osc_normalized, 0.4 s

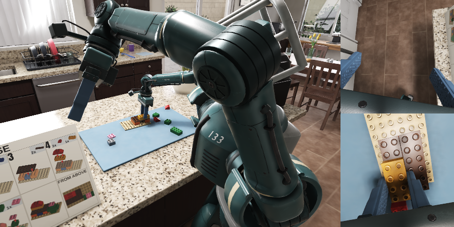R 295 -623 64, 13 6 -99, 37 -93 0, 30. L 431 99 451, 39 49 -78, 28 -87 -41, 110. Base. Camera 300 500 646, -13 -88 -46, -99 14 1

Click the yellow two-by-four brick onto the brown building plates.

[0.000, 0.000, 0.070, -0.007, 0.006, -0.001, 0.27, 0.000, 0.000, 0.000, 0.000, 0.000, 0.000, -1.00, 0.000, 0.000, 0.000]
